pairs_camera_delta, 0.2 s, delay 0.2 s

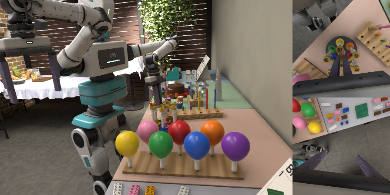R -339 -15 633, 8 95 29, -56 28 -78, 128. L 78 34 1193, 18 97 19, 69 -26 68, 11. Base. Camera 550, -8 -95 -29

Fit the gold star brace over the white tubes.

R: position x=+0 y=+0 z=+0 | L: position x=+2 y=+25 z=+7 rotation rx=+0.1 ry=+0.1 rz=-0.4 grip=-11 | base forward=+0 left=+0 turn_left=+0.0
